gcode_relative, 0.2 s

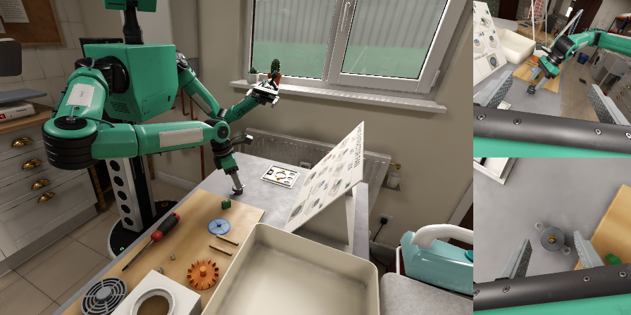R 590 -213 57, 31 19 -93, 50 -87 -1, 62. L 580 102 270, 0 -100 -7, -98 -1 19, 110. Base. Camera 810 -886 525, -28 84 -47, 94 33 3

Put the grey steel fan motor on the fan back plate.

T1 G91 G1 X-0.2 Y0.4 Z-20.9
